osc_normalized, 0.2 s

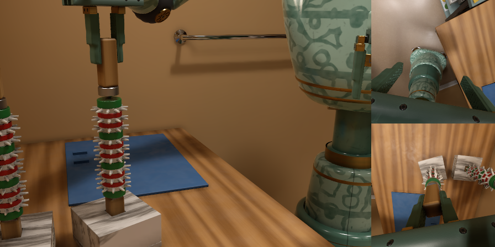R 452 -432 333, 0 0 -100, 80 -60 0, 25. L 349 4 282, 0 0 -100, -1 -100 0, 110. Base. Camera 977 -145 393, -92 -28 -28, -29 96 1

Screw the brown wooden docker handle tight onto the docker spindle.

[0.000, -0.001, -0.006, 0.000, 0.000, 0.000, 1.00, 0.000, 0.000, 0.000, 0.000, 0.000, 0.000, -1.00, 0.000, 0.000, 0.000]
